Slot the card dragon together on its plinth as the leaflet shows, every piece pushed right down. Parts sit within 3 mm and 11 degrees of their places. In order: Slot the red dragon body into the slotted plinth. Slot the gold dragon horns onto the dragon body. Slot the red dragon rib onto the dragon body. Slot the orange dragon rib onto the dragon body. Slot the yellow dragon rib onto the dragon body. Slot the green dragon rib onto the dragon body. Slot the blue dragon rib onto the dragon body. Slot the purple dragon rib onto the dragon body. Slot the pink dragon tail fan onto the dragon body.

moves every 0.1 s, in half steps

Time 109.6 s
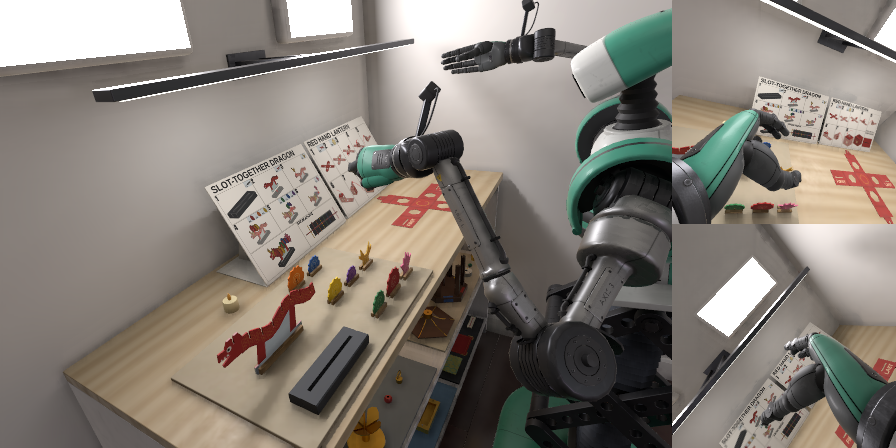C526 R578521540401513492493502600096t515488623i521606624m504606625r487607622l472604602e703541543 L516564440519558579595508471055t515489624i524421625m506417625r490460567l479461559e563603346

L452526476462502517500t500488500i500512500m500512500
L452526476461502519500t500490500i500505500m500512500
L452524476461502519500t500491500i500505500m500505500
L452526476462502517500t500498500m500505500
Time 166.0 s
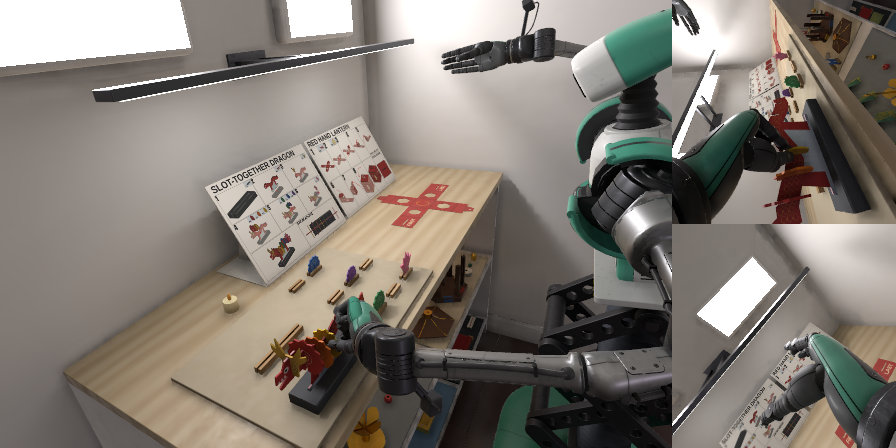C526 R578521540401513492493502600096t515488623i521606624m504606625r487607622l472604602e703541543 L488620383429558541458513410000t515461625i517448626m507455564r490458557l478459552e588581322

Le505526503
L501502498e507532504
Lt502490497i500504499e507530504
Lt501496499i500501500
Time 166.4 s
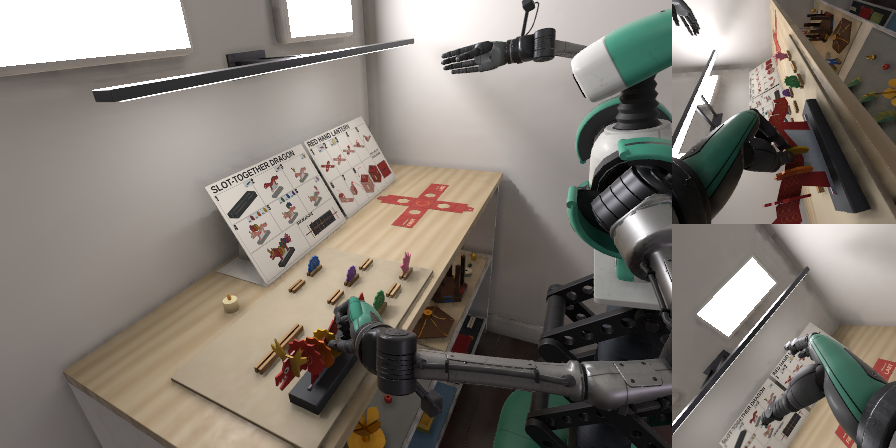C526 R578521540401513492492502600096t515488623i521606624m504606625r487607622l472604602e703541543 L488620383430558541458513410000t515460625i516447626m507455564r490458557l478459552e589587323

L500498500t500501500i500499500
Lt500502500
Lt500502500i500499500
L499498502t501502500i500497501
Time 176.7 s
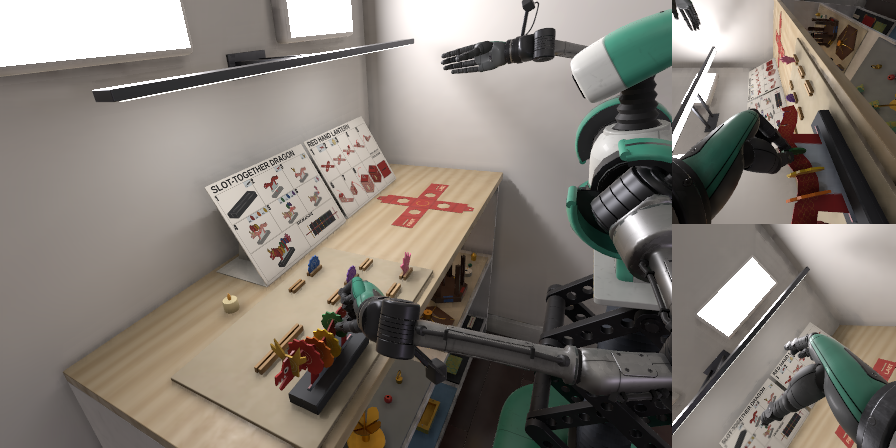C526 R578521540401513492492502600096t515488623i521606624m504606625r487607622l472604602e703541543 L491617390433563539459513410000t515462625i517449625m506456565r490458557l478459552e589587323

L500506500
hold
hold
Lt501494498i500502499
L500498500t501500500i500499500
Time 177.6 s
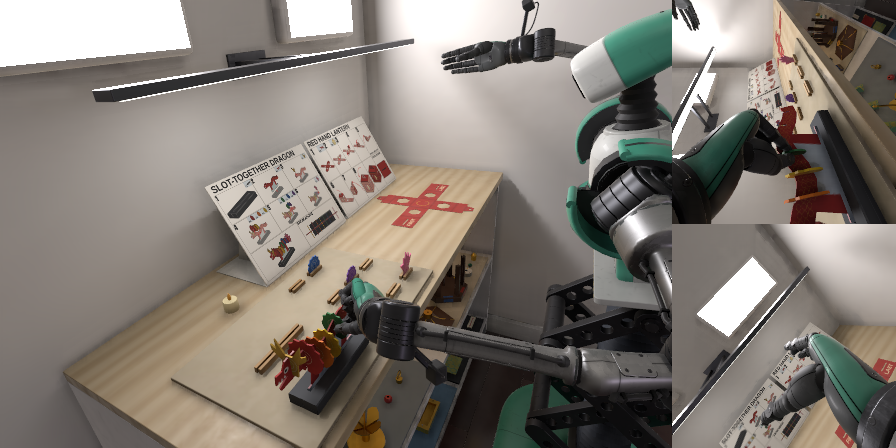C526 R578521540401514492492502600096t515488623i521606624m504606625r487607622l472604602e703541543 L491617390433563539459513410000t515465626i517449626m506456565r490458557l478459552e589587323

L507490499t500507499i498488500m500501504r500502502l500500502
L514480498t500511499i498484500m500500506r500501504l500500503
L523464498t500507500m500501507l501502505
L528452503t500502500i499495499m500500502r500500502l500501503
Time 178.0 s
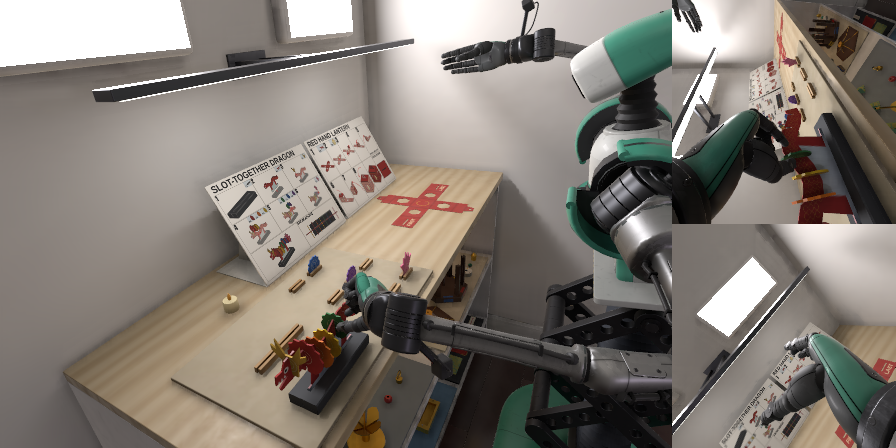C526 R578521540401514492492502600096t515488623i521606624m504606625r487607622l472604602e703541543 L494613390433563539459513410013t515473625i515434626m506456571r490459561l478459555e592588322

L519458532500490500500i500501499m500500502r500500502
L502470566500480500500m500500502r500500502l500500502
L487488588499470497500t500499500m500500502r500500502
L481498591498464499500m500500502r500500502
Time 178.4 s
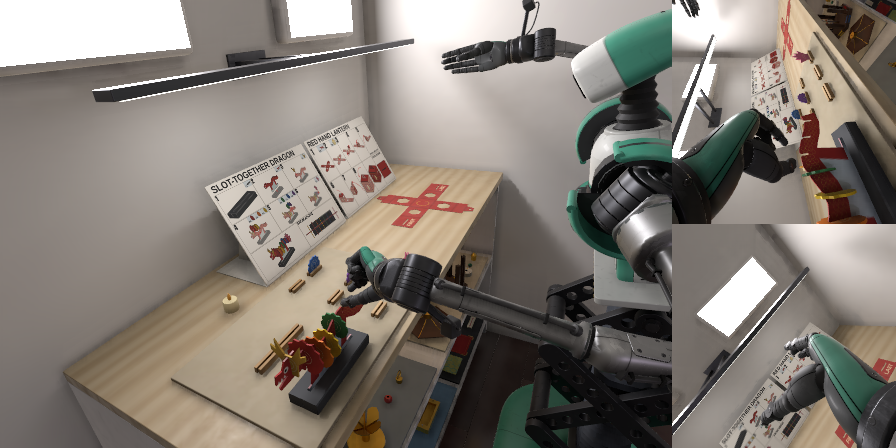C526 R578521540401513492493502600096t515488623i521606624m504606625r487607622l472604602e703541543 L495607400429564531471513405012t515472625i515434625m506456573r490459563l478460558e591584322

L481502587500462500500r500500502
L482502580502464501500r500500502l501501501
L483502577502468501500
L482502576501470503500r500501501
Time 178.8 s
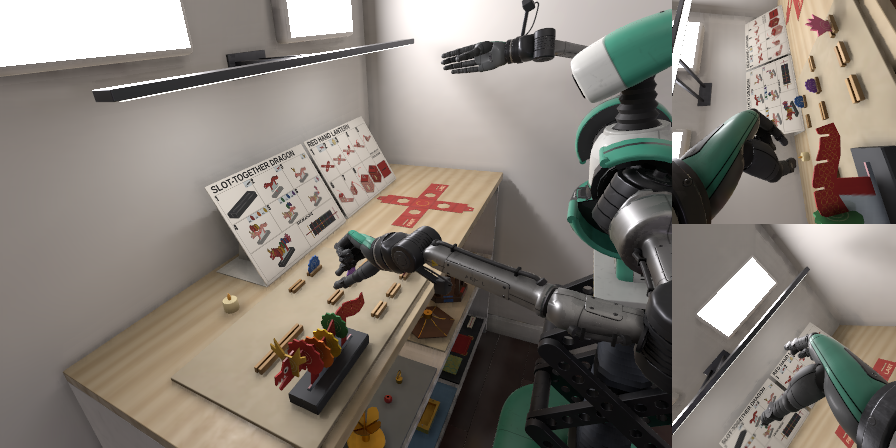C526 R578521540401513492493502600096t515488623i521606624m504606625r487607622l472604602e703541543 L491608414425565514492513401011t515472625i515434625m506456574r490459565l479461559e581576324

L482502576501468503500
L479502581502464501500
L475500588502462501500
L473500594501460503500e397456593
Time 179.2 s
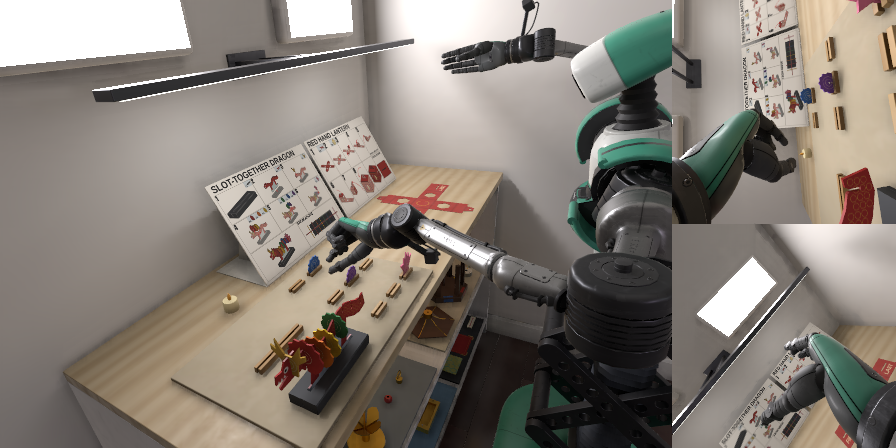C526 R578521540401514492493502600096t515488623i521606624m504606625r487607622l472604602e703541542 L487609431424565496517513402011t515472625i515434625m506456574r490460566l479461560e564571335

L474502595501458503500e402458609
L474500595501458503500
L474504595500458500500
L474502595500458500500
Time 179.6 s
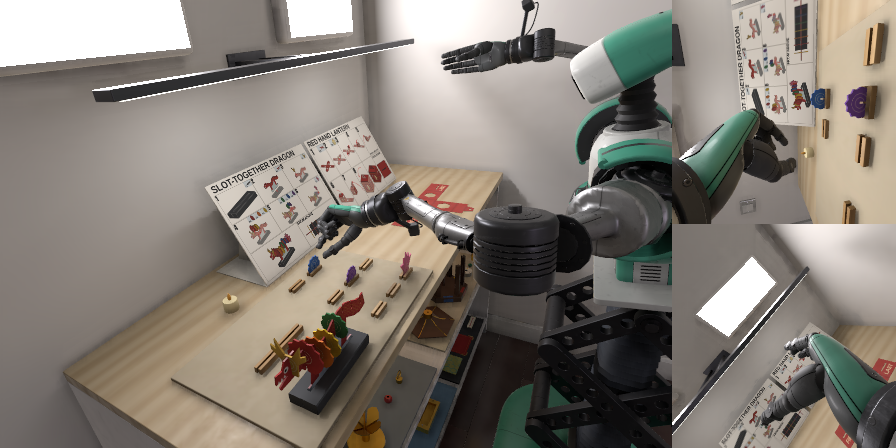C526 R578521540401514492493502600096t515488623i521606624m504606625r487607622l472604602e703542542 L482610449428565475543513411011t515472625i515434625m506456574r490460566l479461560e546564358

L474502595500458500500
L474504595499460502500
L475508593500460500500
L476522587500460500500e497514656
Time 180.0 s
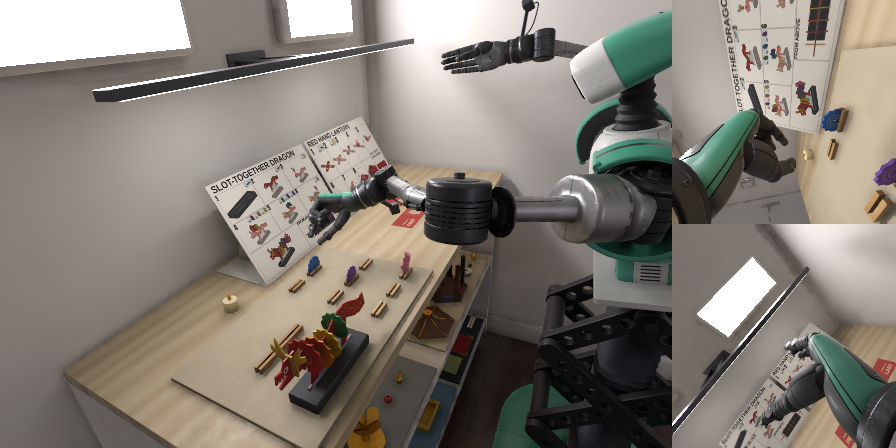C526 R578521540401514492493502600096t515488623i521606624m504606625r487607622l472604602e703541542 L477611467439566456566513426011t515472625i515434625m506456574r490460566l479461560e538564388

L478538579500460500500e512524652
L484554557497464501500
L492564534499470502500
L495558513500482500500
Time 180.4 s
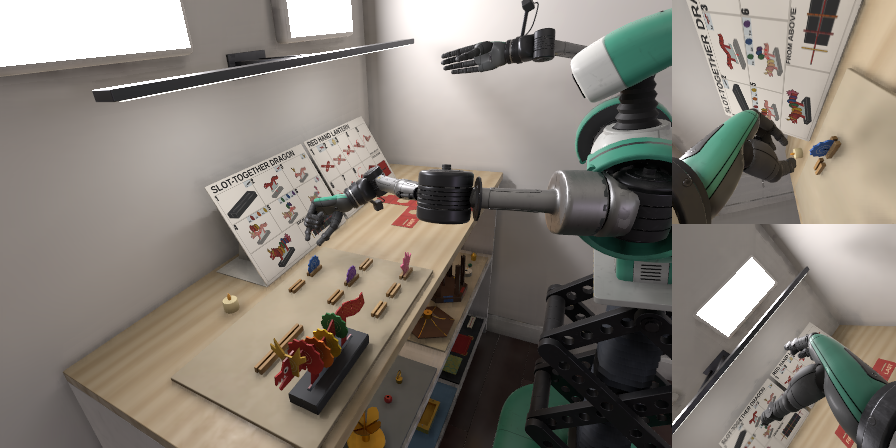C526 R578522540401514492493502600096t515488623i521606624m504606625r487607622l472604602e703541542 L474619478451566443581512443011t515472625i515434625m506456574r490460566l479461560e542570414

L498542504
L500524500
L501516498
hold
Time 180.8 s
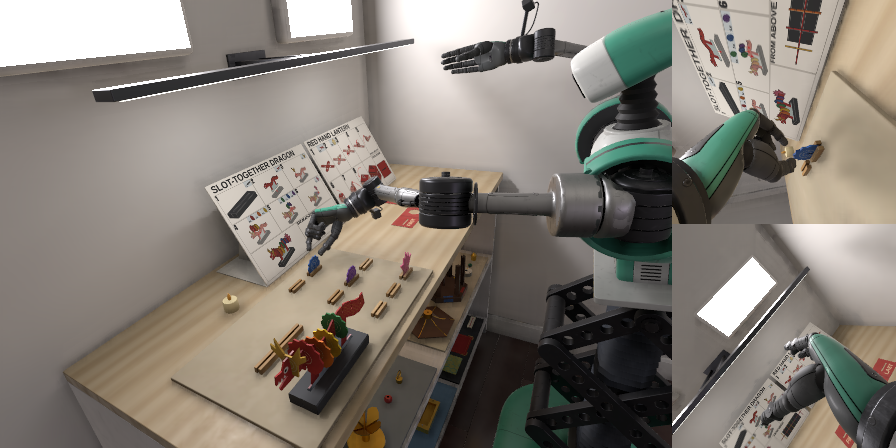C526 R578521540401514492493502600096t515488623i521606624m504606625r487607622l472604602e703541543 L474627479454566441584512447011t515472625i515434625m506456574r490460566l479461560e543574417

hold
hold
hold
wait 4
L499512497499500502500t500494500i500504501
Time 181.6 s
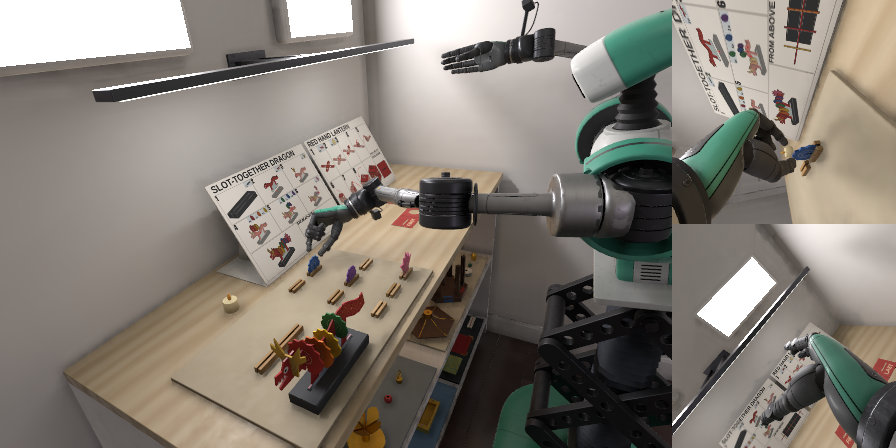C526 R578521540401513492492502600096t515488623i521606624m504606625r487607622l472604602e703541543 L473627479453566441584512447011t515472625i515435625m506456574r490460566l479461560e543574417

L497524496
L499530497t500494500i501505500
L500526500t500495500i501508500
L499518502500500500500t500495500
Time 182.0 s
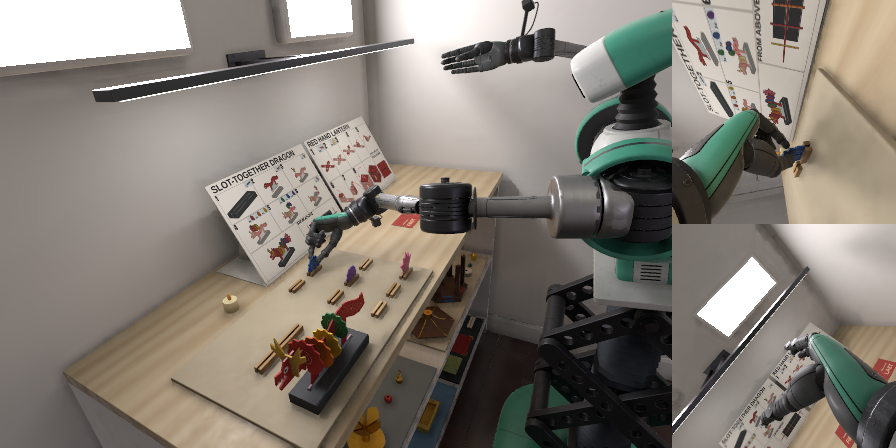C526 R578522540401514492492502600096t515488623i521606624m504606625r487607622l472604602e703541543 L473633478453565440584512447000t515464625i516442626m506456574r490460566l479461560e543577417

L500512500t500495500i501507500
Lt500495500i501507499
Lt500497499i501504499
Lt501495498i501507498m500500499r500500499l500500499
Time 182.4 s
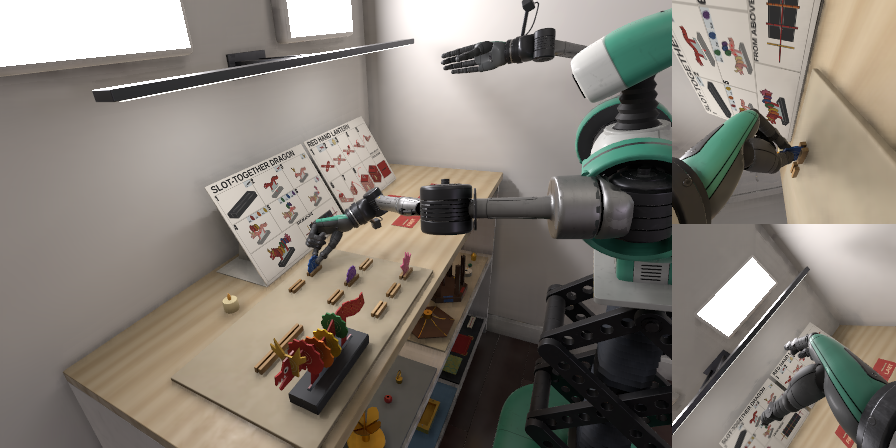C526 R578521540401513492493502600096t515488623i521606624m504606625r487607622l472604602e703541543 L473634479453565440584512447000t515462625i517447626m506456574r490460566l479461560e543578418

L500498500t501492497i501508497m500500497r500500497l500500497
L500492500t501491497i501506498
L500482500t501490497i501507498m500500497r500500497l501500497
L501466498m500500497r500500497l501499498e496478496
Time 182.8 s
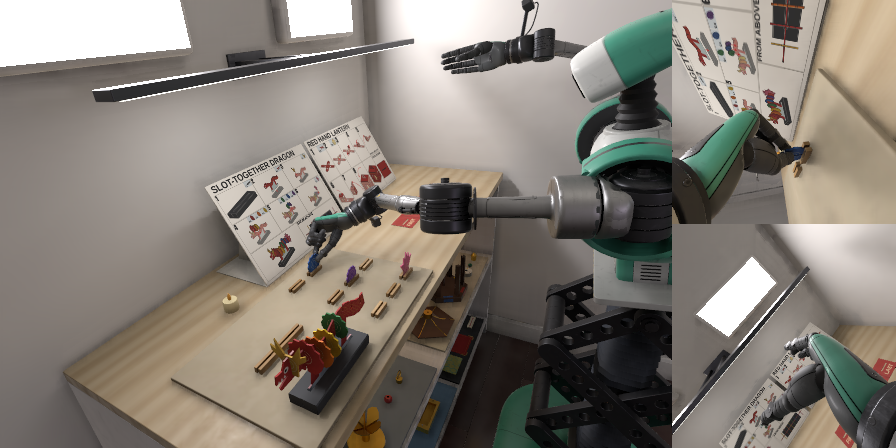C526 R578522540401514492492502600096t515488623i521606624m504606625r487607622l472604602e703541543 L473632479453565440584512447000t515462625i517449625m506456571r490460563l479461557e543577417

L503454495e494470486
L505440482500510500500m500500497r500500497l500500498e484458456
L508432466500520500500
L511432447500532500500m500500497r500499498l500499498
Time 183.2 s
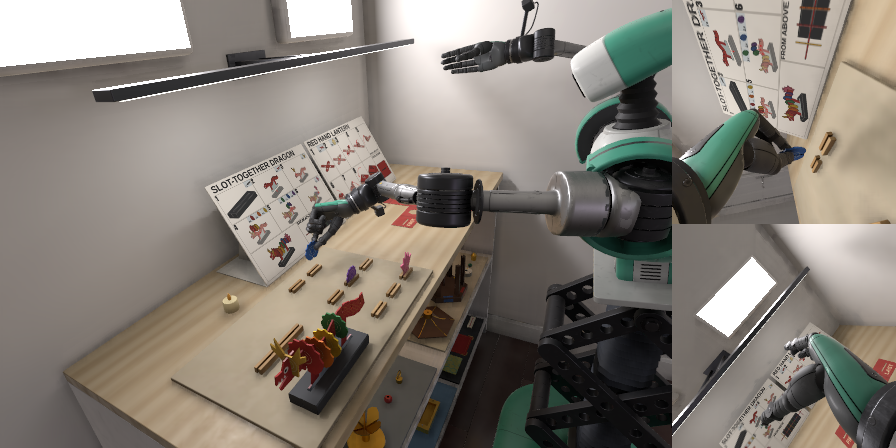C526 R578521540401513492492502600096t515488623i521606624m504606625r487607622l472604602e703541543 L474620475448565445579513440000t515462625i517448626m506456567r490460559l479461554e540570409

L517440435500538500500
L518448429501540498500
L519450427501540498500m500499498r499499499l500499499
L520452425501542498500
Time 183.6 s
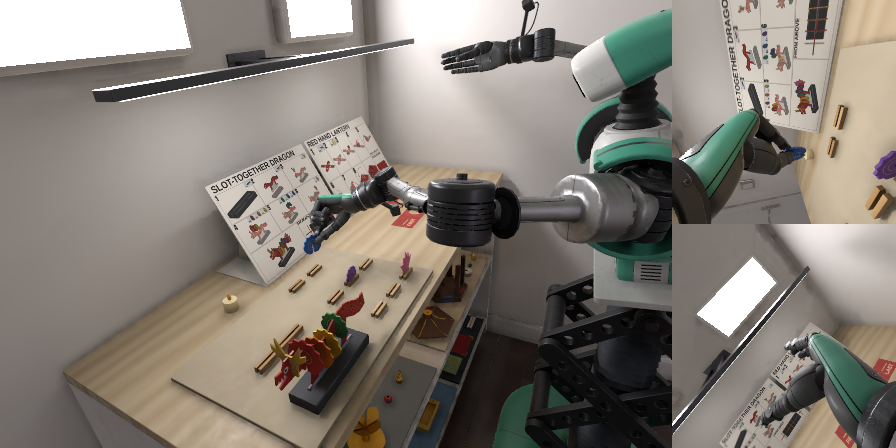C526 R578522540401513492492502600096t515488623i521606624m504606625r487607622l472604602e703541543 L478609461435565462559513421000t515462625i517448626m506456565r490459558l479459553e539563382

L518452424500542500500e536484363
L519456422500542500500
L520460421501542498500
L521472414499542497500
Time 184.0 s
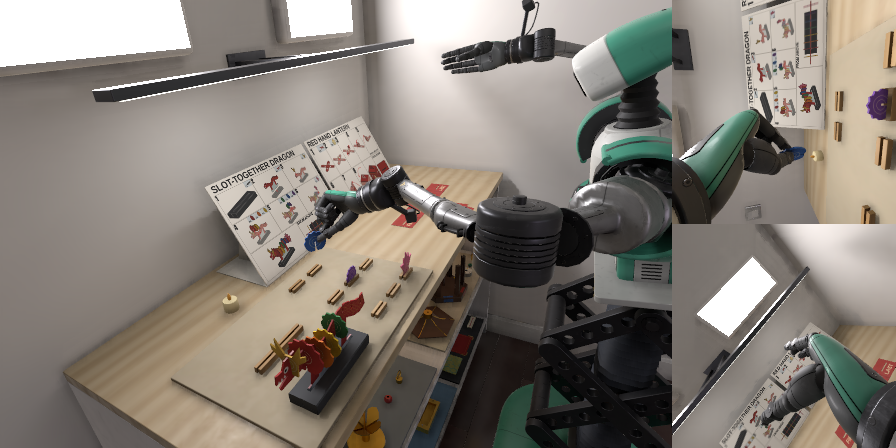C526 R578521540401513492492502600096t515488623i521606624m504606625r487607622l472604602e703541543 L482601447426565483534514407000t515462625i517448626m506455564r490459558l478458552e548562355

L520480412499542497500
L520492412501542498500
L520496412501542498500
L520500412501542498500
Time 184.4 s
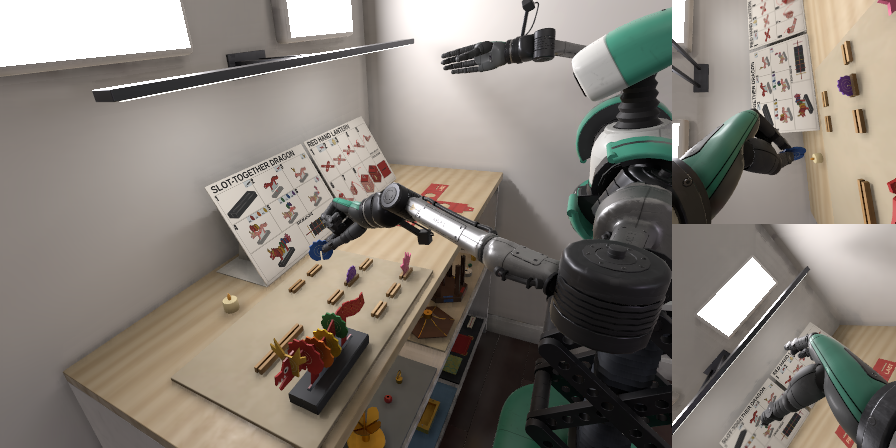C526 R578521540401513492492502600096t515488623i521606624m504606625r487607622l472604602e703541543 L486599430425566504506513401000t515462625i517448626m506455564r490459558l478458552e564569335

L519500413501540498500
L518500412503540499500e570544459
L518500412503542499500
L518500411501544498500
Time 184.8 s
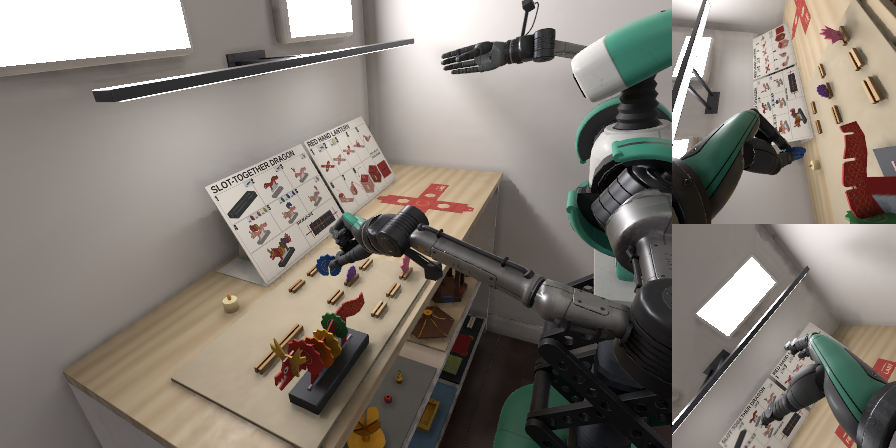C526 R578522540401514492492502600096t515488623i521606624m504606625r487607622l472604602e703541543 L490599414429565525479514403000t515462625i517448626m506455564r490459558l478458552e579577325

L518498412501544498500
L517502421503538499500
L515508431503532499500
L509516451500520500500
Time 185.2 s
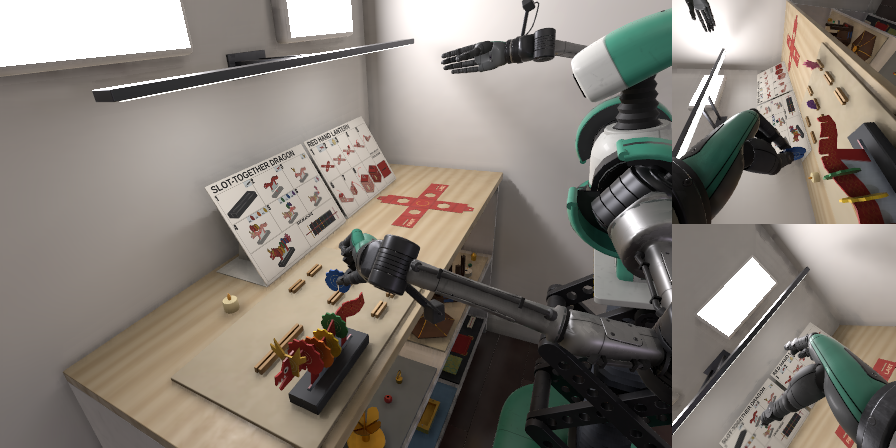C526 R578521540401513492492502600096t515488623i521606624m504606625r487607622l472604602e703541543 L494600400437565543456515412000t515462625i517448626m506455564r490459558l478458552e585582323

L505520469
L503518486
L501512494
L500506500
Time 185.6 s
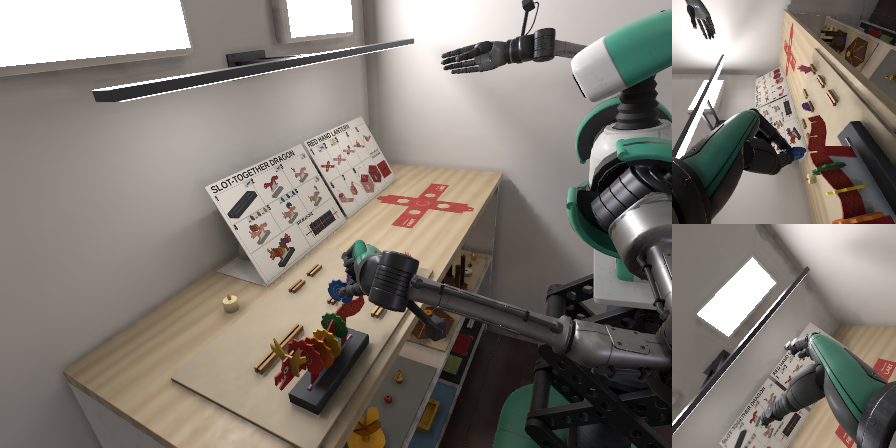C526 R578521540401513492492502600096t515488623i521606624m504606625r487607622l472604602e703541543 L495603397437565543455515412000t515462625i517448626m506455564r490459558l478458552e586583323

hold
hold
hold
L500504500500504500500t502490497i501506498r500499500
L500508500502506501500
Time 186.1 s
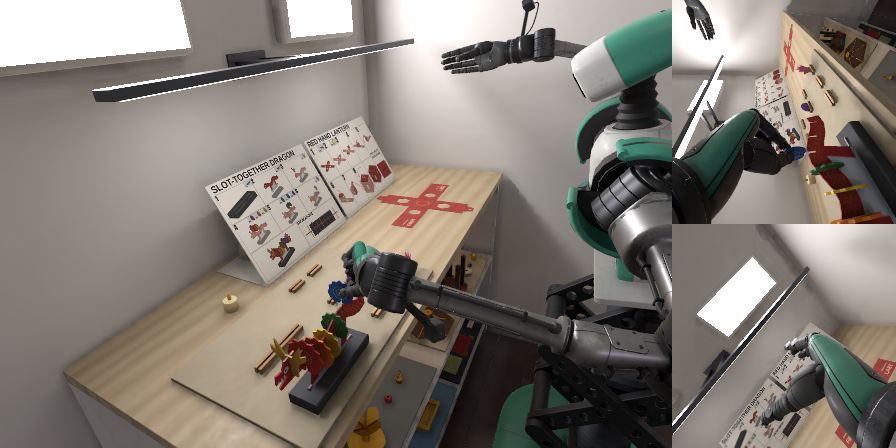C526 R578521540401513492492502600096t515488623i521606624m504606625r487607622l472604602e703541543 L494604397438565544453515413000t515461625i517447626m506455564r490458558l478458552e586583323

L500514500502506501500
L500518500
L501518498
L501518498
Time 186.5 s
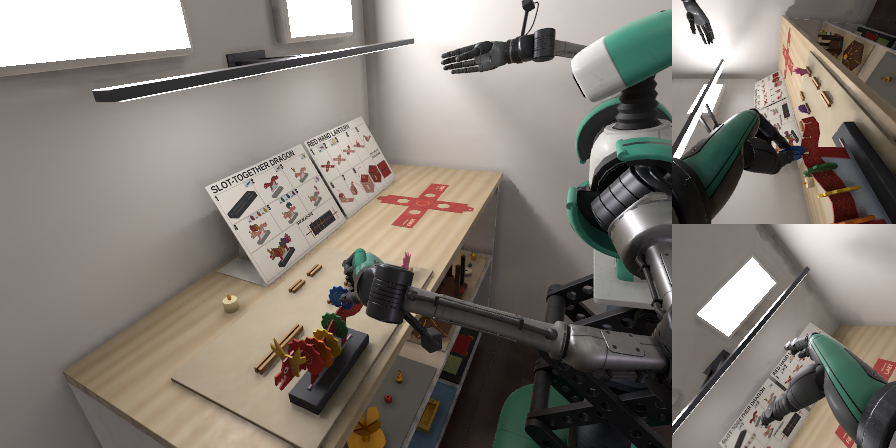C526 R578521540401514492492502600096t515488623i521606624m504606625r487607622l472604602e703541543 L494607397439564546452515414000t515460624i517447626m506455564r490458558l478458552e586583323

L500518500e502510501
L500518500
L500516500
L500518500
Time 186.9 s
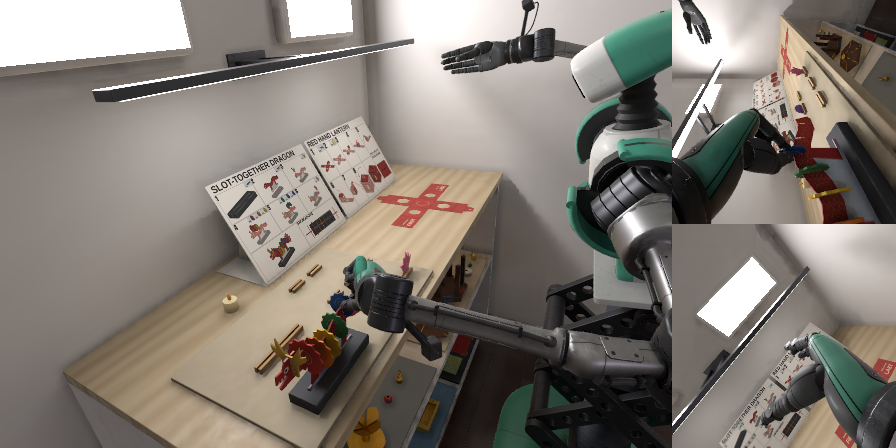C526 R578521540401514492492502600096t515488623i521606624m504606625r487607622l472604602e703541543 L494611397439564546452515414000t515460624i517447626m506455564r490458558l478458552e586584323

L500520500
L500520500
L500516500
L502512501
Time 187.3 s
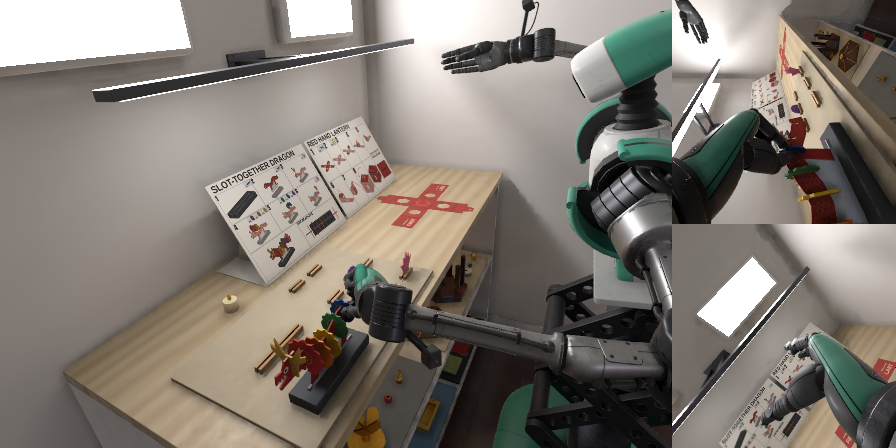C526 R578521540401514492493502600096t515488623i521606624m504606625r487607622l472604602e703541543 L494614397439564546452515414000t515460624i517447626m506455564r490458558l478458552e586584323

L502506501
L500502500
L500502500
hold
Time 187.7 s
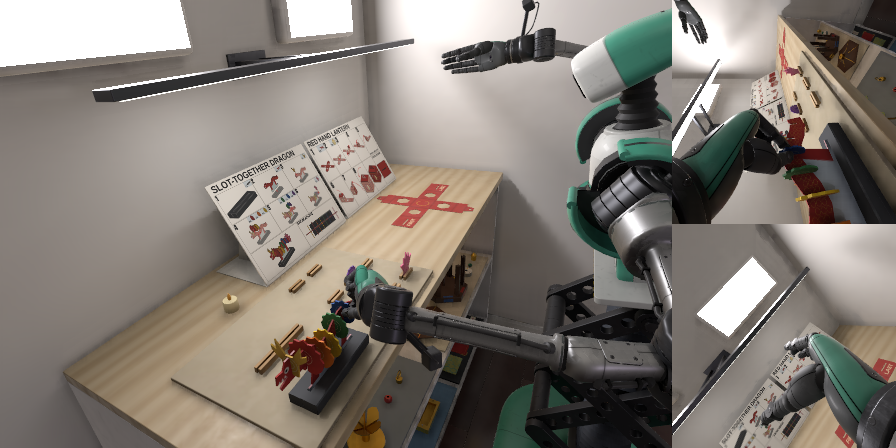C526 R578521540401513492492502600096t515488623i521606624m504606625r487607622l472604602e703541543 L495615397439564546452515414000t515460624i517447626m506455564r490458558l478458552e586584323

hold
L500500500t501495499i500504499
L500498500t501500500i501500500
Lt500501500i500499500
L499498502t500502500i500498500
Lt500502500i499497500
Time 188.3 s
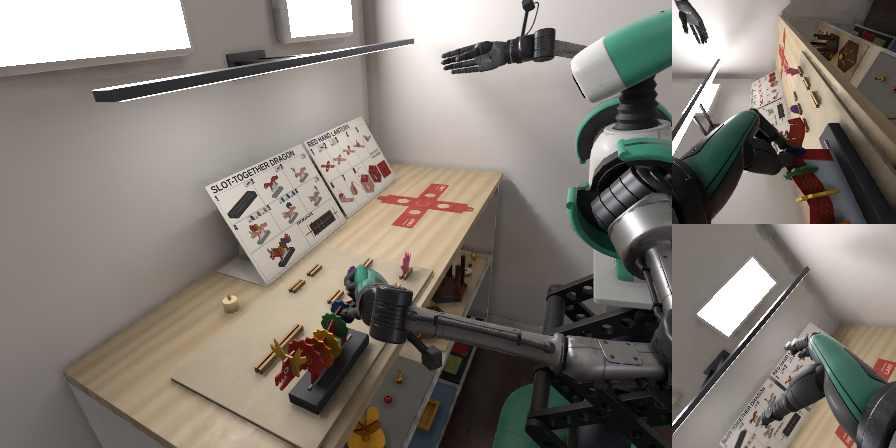C526 R578521540401513492492502600096t515488623i521606624m504606625r487607622l472604602e703541543 L494615397439564546452515414000t515463625i517447626m506455564r490458558l478458552e586584323

L502498501t500502500i499494501
L507490499t501508499i498484500m500501504r500501502l500501502
L514480498t500511499i498483498m500501507r500502504
L524466497t500507499i499489498m500501507r500503504l501502503
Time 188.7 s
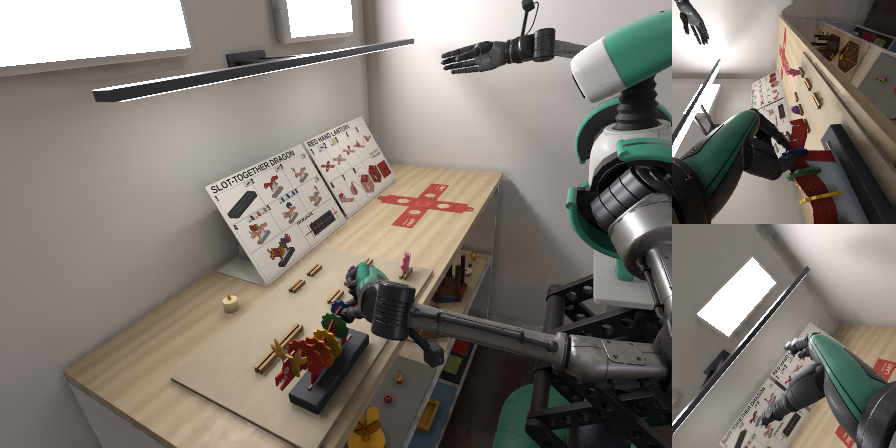C526 R578521540401514492492502600096t515488623i521606624m504606625r487607622l472604602e703541543 L496613397439564546452515414008t515470624i515436626m506456568r490459560l478459554e587585323

L529456501500498500500t500502500i500498499m500500505r500501505l500501503
L526458520500490500500r500500504l500500502
L519468541498480499500m500500502r500499503l500500502
L510484559498470499500m500500502
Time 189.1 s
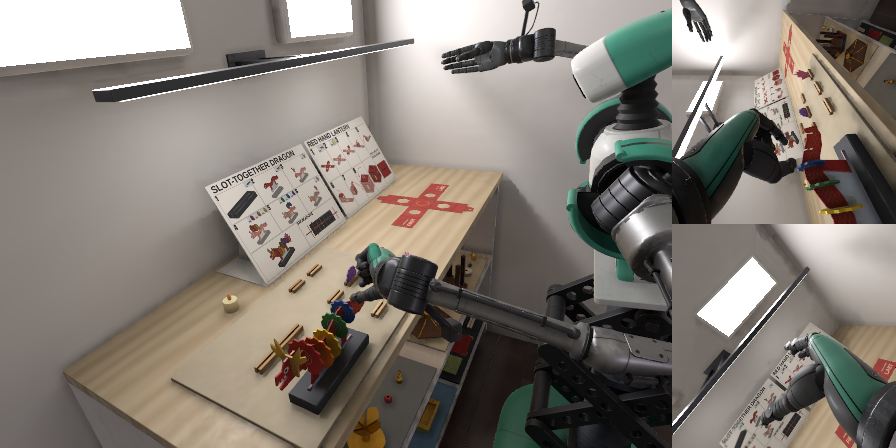C526 R578521540401513492492502600096t515488623i521606624m504606625r487607622l472604602e703541543 L501605400436565541458515411012t515472624i515434625m506456573r490460565l478460557e591585322

L503494564499464502500r500500501l500500502
L500502567499462502500r500500501
L500504567500462500500l501500501
L500504567500462500500
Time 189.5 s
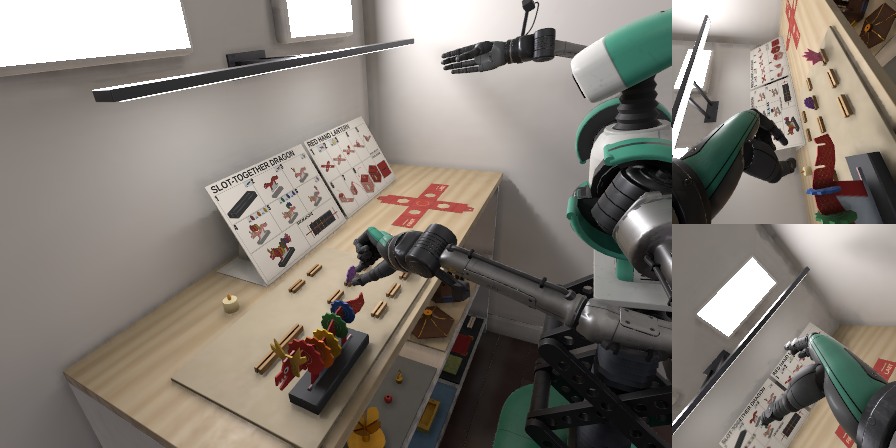C526 R578521540401513492493502600096t515488623i521606624m504606625r487607622l472604602e703541543 L500605413428566523482514403011t515472624i515434625m507457574r490460566l478460559e589580321

L498502566501464503500l501501501
L498502566501464503500
L497502568501462503500
L494502569499460502500
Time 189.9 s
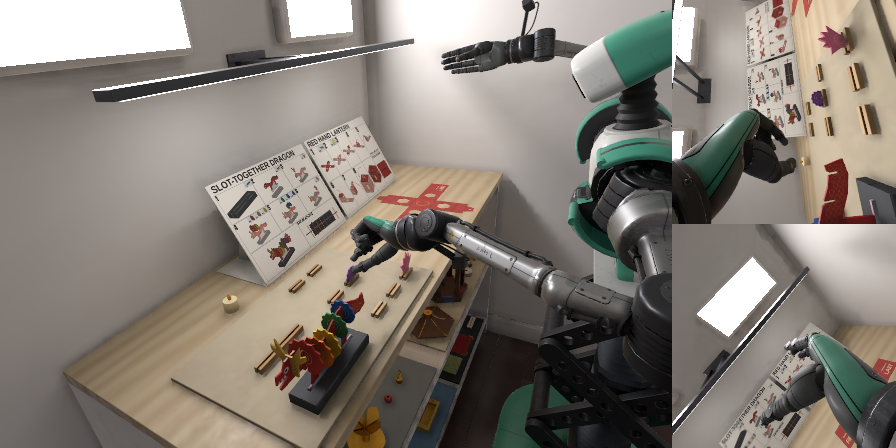C526 R578521540401514492493502600096t515488623i521606624m504606625r487607622l472604602e703541542 L500606424425566507503514401011t515472624i515434625m507457574r490460566l479461560e578575326

L494500569501460503500
L494500569501460503500
L496502570500460500500e401458593
L494502569500460500500e407456608
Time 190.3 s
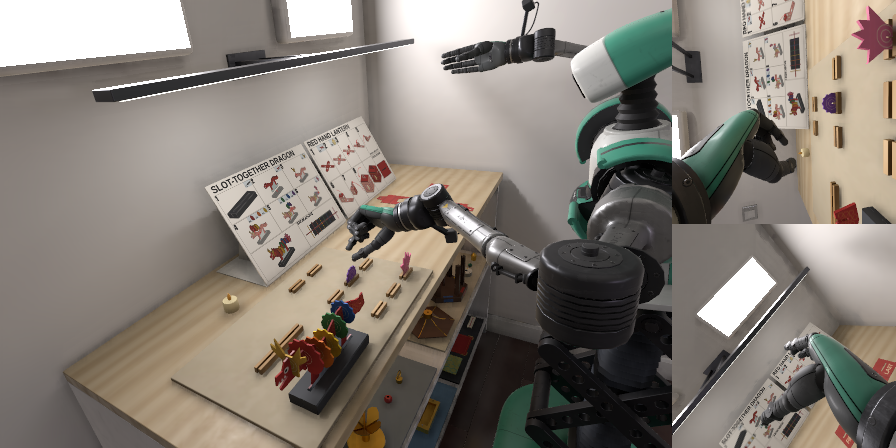C526 R578521540401514492493502600096t515488623i521606624m504606625r487607622l472604602e703541542 L499607437426566487529514405011t515472624i515434625m507457574r490460566l479461560e558569340

L492500568499460502500
L494506569499460502500
L496506570497460501500
L496512565497460501500
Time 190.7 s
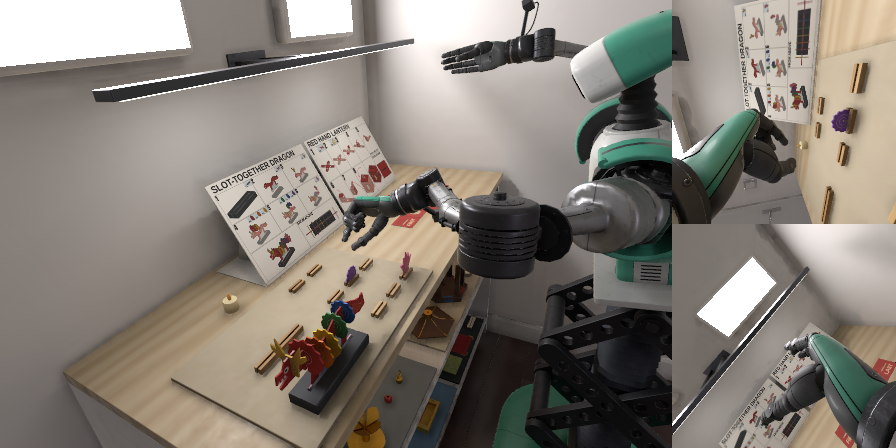C526 R578521540401514492493502600096t515488623i521606624m504606625r487607622l472604602e703541542 L498608451433566465556513418011t515472624i515434625m507457574r490460566l479461560e544562364

L495520563498460499500
L497534555500460500500
L498546544500462500500e489516611
L497556528499466502500
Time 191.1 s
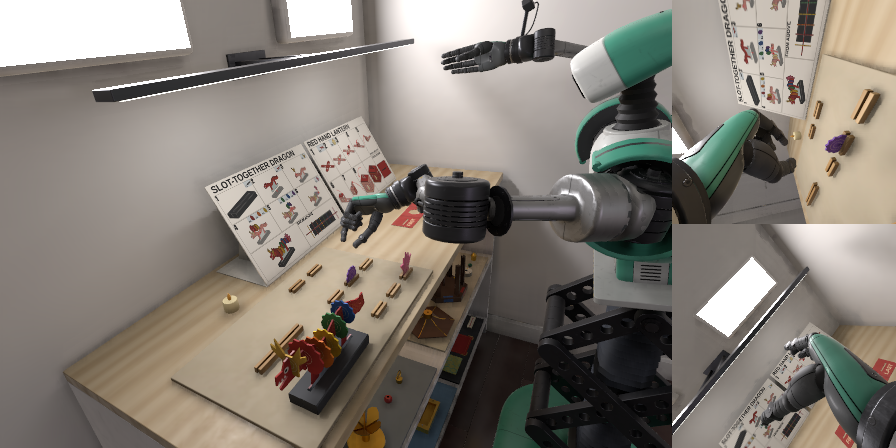C526 R578522540401514492493502600096t515488623i521606624m504606625r487607622l472604602e703541542 L498613461444566449574512434011t515472624i515434625m507457574r490460566l479461560e538564389

L497558514499472502500
L500554504500484500500
L499542502500494500500
L500526500
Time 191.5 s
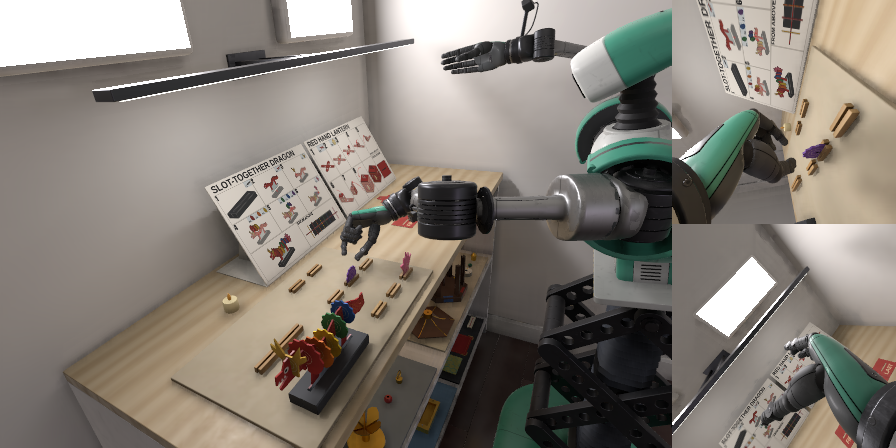C526 R578522540401514492493502600096t515488623i521606624m504606625r487607622l472604602e703541543 L497625463453565440584512448011t515472624i515434625m507457574r490460566l479461560e538570398

L500516500
L500508500
hold
hold
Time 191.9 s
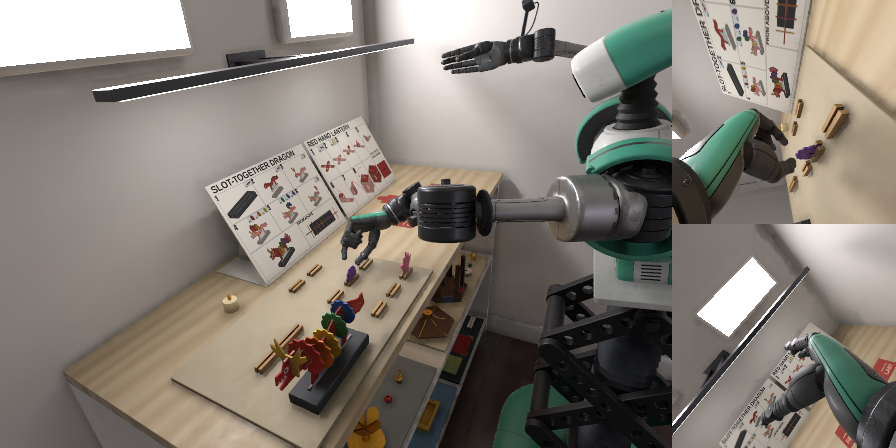C526 R578521540401513492493502600096t515488623i521606624m504606625r487607622l472604602e703541543 L497627463453565440584512447011t515472624i515434625m507457574r490460566l479461560e538571398

hold
L503514499t500496500i500503500
L503528499t500495500
L503538499i500504500e501512507
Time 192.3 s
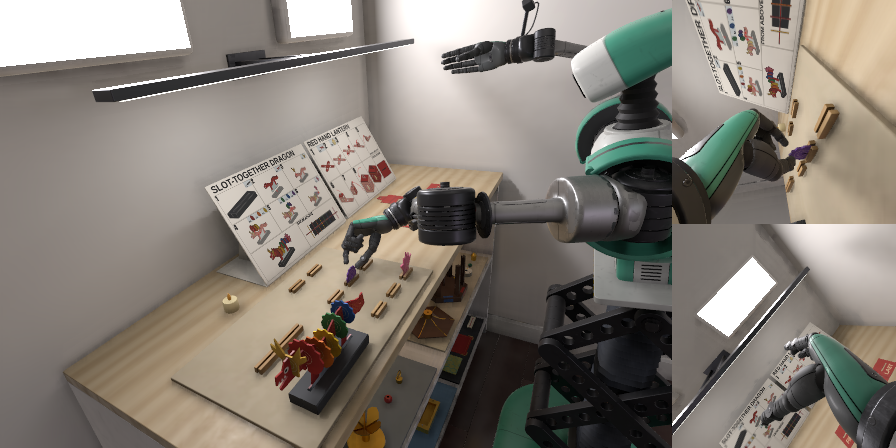C526 R578521540401513492492502600096t515488623i521606624m504606625r487607622l472604602e703541543 L498631463453565441584512447006t515468624i515437625m507457574r490460566l479461560e538572399

L500532500t500496500i500504500
L500524500t500496500i500504500
L500514500t500496500i501504500
Lt500496500i501504500
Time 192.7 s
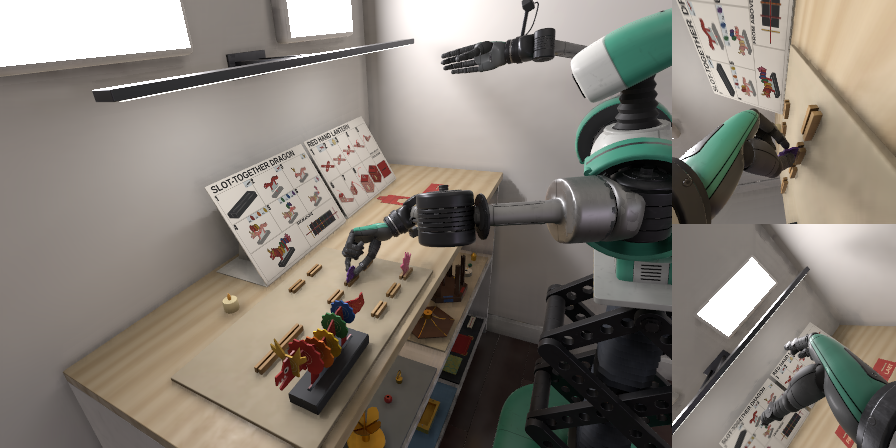C526 R578522540401514492493502600096t515488623i521606624m504606625r487607622l472604602e703541543 L498635463453565440584512447001t515464624i516441625m506457574r490460566l479461560e539574400

Lt500496500i501504500
Lt500496500i500504500
Lt500495500i500504500
L500492500t500501500i500504500
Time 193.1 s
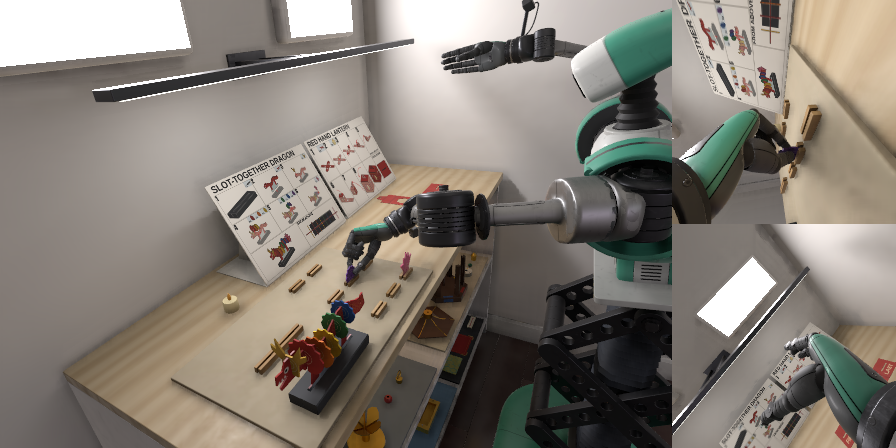C526 R578521540401513492492502600096t515488623i521606624m504606625r487607622l472604602e703541543 L498635463453565441584512447000t515461625i516445626m506457574r490460566l479461560e539574400

L500482500t500498499i500502500
L500468500t500493498i501505498m500500499r500500499l500500499
L502456496t501489497i501506497m500500497r500500497l500500497
L500444491500508500500t501491497l501500497
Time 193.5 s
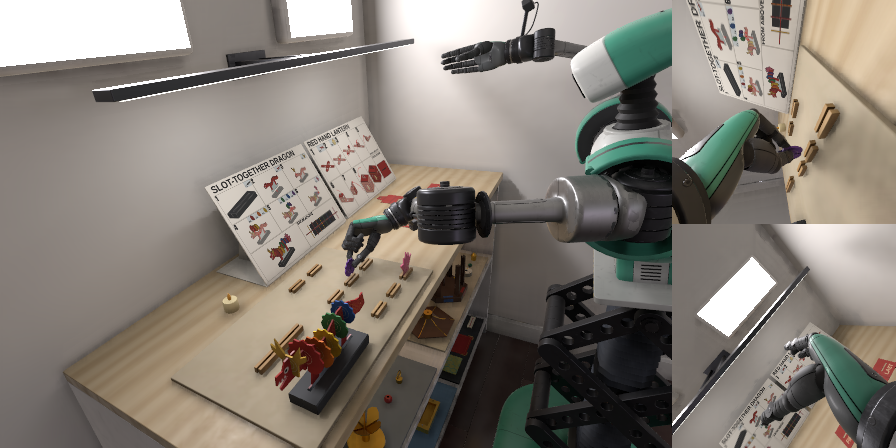C526 R578522540401514492492502600096t515488623i521606624m504606625r487607622l472604602e703541543 L498630463453565441584512447000t515460625i516446625m506456573r490460565l479461558e538572398

L501438485500520500500i501507498m500500497r500500497e498462447
L501438476500532500500m500500497r500500497l501499498e500458424
L502440470501538498500t500493498i501508497m500500497l500500498e507462407
L503442463501540498500m500500497r500500497l500500498
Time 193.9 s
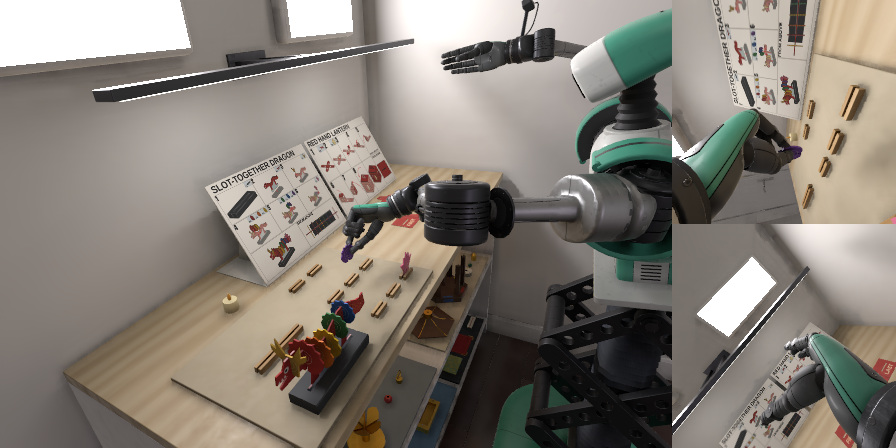C526 R578521540401513492492502600096t515488623i521606624m504606625r487607622l472604602e703541543 L498616459441566453570512430000t515460624i516446625m507456569r490460561l479461555e539565385

L502442461500540500500m500500497r500500497l500500498
L502450456500540500500
L499452453500542500500t501492498i501507498m500500497r500499498l500499499
L500458446501542498500
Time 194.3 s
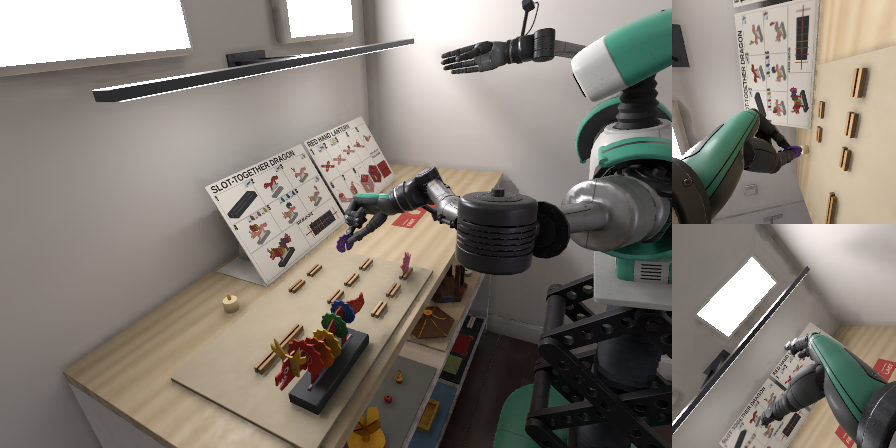C526 R578522540401513492492502600096t515488623i521606624m504606625r487607622l472604602e703541543 L498607452431565469550513414000t515459624i516446625m507456566r490460559l479460553e545562362

L499464439501540498500
L500476435500540500500m500499499r500498499l500499499
L500488430500542500500
L500498428501542498500
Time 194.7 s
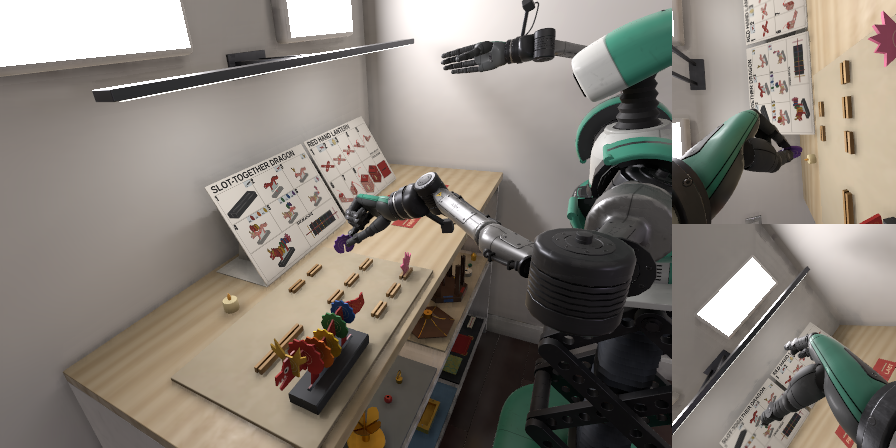C526 R578521540401513492492502600096t515488623i521606624m504606625r487607622l472604602e703541543 L498602440425565490524513404000t515459625i516445626m507455564r490458557l478459552e559567340

L500502428501540498500
L498502429501540498500
L497502431501540498500e575538455
L496502433501540498500
